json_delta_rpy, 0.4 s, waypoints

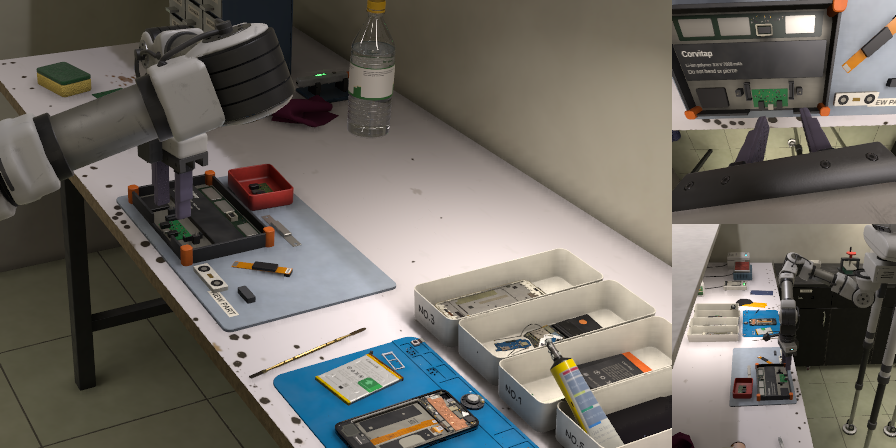R 603 293 870, 0 0 -100, 29 -96 0, 42. Camera 205 -1070 1596, 38 80 -47, 91 -41 5

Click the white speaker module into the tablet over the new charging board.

{"arm": {"position": {"x": 8.7, "y": -54.3, "z": 0.9}, "rotation": {"roll": -0.1, "pitch": 0.4, "yaw": 38.6}, "grip": 0.27}}
